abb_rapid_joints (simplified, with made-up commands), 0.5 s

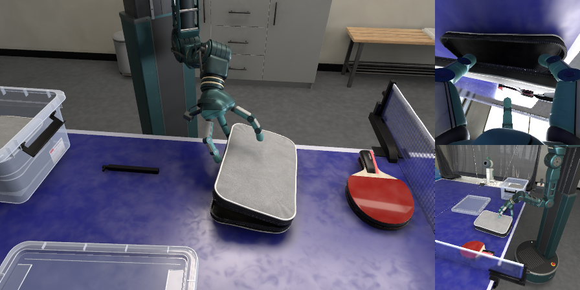R joints 16 -12 126 -24 -71 -100, 428 -105 87, 57 11 -82, -11 99 5, 122, tips 0 -70 152, 60 34 153, -60 34 153. Torso joints 673. Camera 894 -543 601, -60 49 -63, 63 78 0
MoveAbsJ [16.1,-12.0,125.6,-24.3,-71.2,-99.8], v10, fine, tool0;
g_MoveTo 121.5;
Set_thumb [0.0,-69.6,152.5];
Set_index [59.6,34.4,152.8];
Set_middle [-59.5,34.4,152.8];
Set_torso [673.0];

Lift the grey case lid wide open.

MoveAbsJ [14.5,-13.3,126.1,-26.8,-69.3,-93.3], v20, fine, tool0;
g_MoveTo 121.0;
Set_thumb [0.0,-69.0,152.6];
Set_index [60.0,34.2,153.1];
Set_middle [-59.9,34.1,153.1];
